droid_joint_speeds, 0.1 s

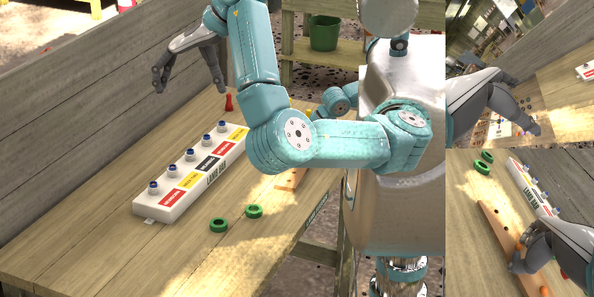R joints -45 51 15 129 34 -40 15, 285 -362 12, 0 0 -100, 98 20 0, 15, tips 17 25 106, 17 66 108, 6 44 74. L joints 115 45 -54 100 81 -114 49, 458 250 530, 0 0 -100, -100 0 0, 96, tips 15 12 123, 21 -106 124, 4 -106 125. Torso joints 333. Base. Camera 180 1476 1087, 15 -86 -48, -99 -16 -2

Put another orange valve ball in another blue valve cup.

[0.00, 0.00, 0.00, 0.00, 0.00, 0.00, 0.00, 0.89, 0.000, 0.020, 0.000, 0.002, -0.017, 0.001, 0.000, 0.000, 0.000, 0.00, 0.00, 0.00, 0.00, 0.00, 0.00, 0.00, 0.00, 0.000, 0.000, 0.000, 0.000, 0.000, 0.000, 0.000, 0.000, 0.000, 0.000, 0.000, 0.000, 0.00]
